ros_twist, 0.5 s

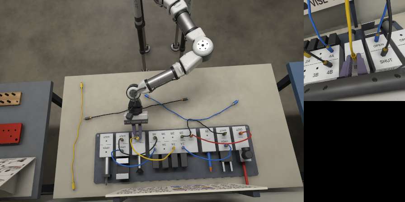R 905 -171 80, 83 0 -56, -1 -100 -1, 14. Base. Camera 1089 -66 1110, -33 -3 -94, 5 100 -4

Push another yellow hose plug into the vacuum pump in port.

twist: {linear: {x: 0.000, y: 0.000, z: -0.027}, angular: {x: 0.00, y: 0.00, z: 0.00}}
gripper: {position: 0.000}
cmd_vel: {linear: {x: 0.000, y: 0.000}, angular: {z: 0.000}}
